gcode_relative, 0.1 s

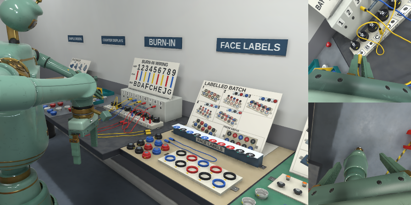R 284 -369 157, -1 0 -100, -54 -84 0, 110. L 475 519 107, 69 18 -71, -42 -69 -59, 11. Base. Camera 228 -1131 528, 34 90 -28, 93 -36 -1

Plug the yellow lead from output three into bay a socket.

T2 G91 G1 X5.1 Y2.5 Z-0.2 A8.5 B2.9 C-8.3 S0.0
